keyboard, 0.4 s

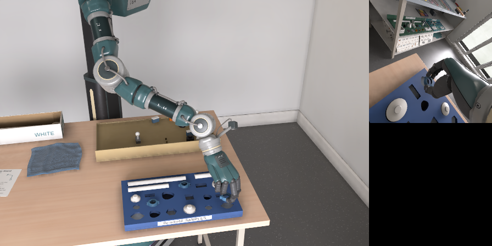R 125 799 976, 1 100 2, 56 1 -83, 22, tips 15 28 124, 24 65 125, 6 66 125, -10 43 56, -22 42 51. Base. Camera 1600, 0 49 87, 100 0 0

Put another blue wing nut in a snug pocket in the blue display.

> d5 f16 s4 x15
